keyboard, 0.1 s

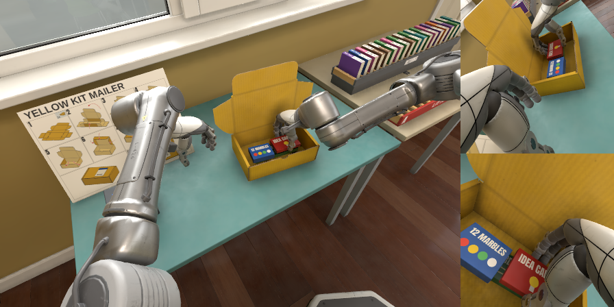R 144 598 581, 0 100 0, -33 0 94, 53, tips 13 14 134, 25 84 135, 7 84 136, -11 84 131. L -122 505 454, 1 100 0, -69 0 -73, 70, tips 12 -8 134, 25 -94 135, 7 -94 135, -11 -94 132. Base. Camera 649, -5 75 66, 100 7 0

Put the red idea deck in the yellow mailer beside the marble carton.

R> f4 x15
